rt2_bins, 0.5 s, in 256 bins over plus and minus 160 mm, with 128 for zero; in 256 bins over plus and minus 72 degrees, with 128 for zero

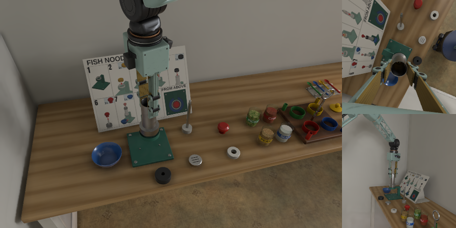R 808 432 243, 0 -1 -100, -96 -28 0, 49. Camera 214 533 802, 68 -21 -70, -26 -97 3

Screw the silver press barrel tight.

0 129 128 128 128 128 48 203
